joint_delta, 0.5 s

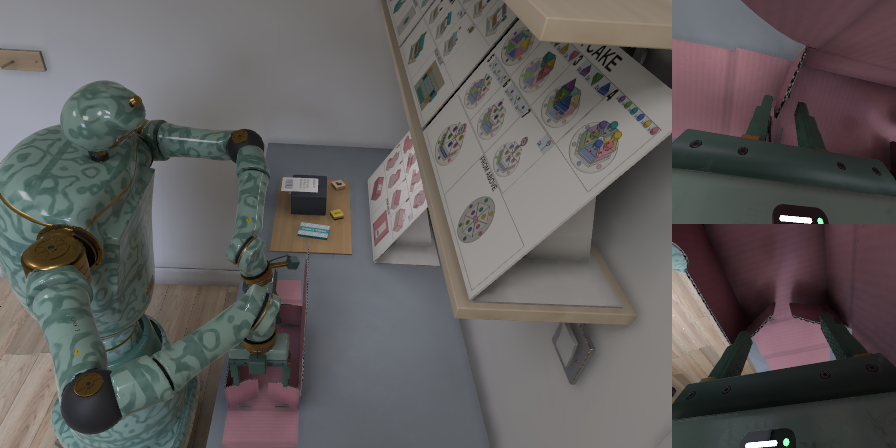R joints 100 64 -87 110 124 -111 -8, 486 -322 85, 0 -1 -100, 100 0 0, 88. L joints 113 -10 -111 84 108 -82 120, 499 -108 46, 31 0 -95, 1 -100 0, 30. Torso joints 223. Base. Camera 584 -935 993, 4 78 -62, 100 0 6

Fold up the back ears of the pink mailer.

R488500499499488513492499 L572625555607659436464470 B500500500
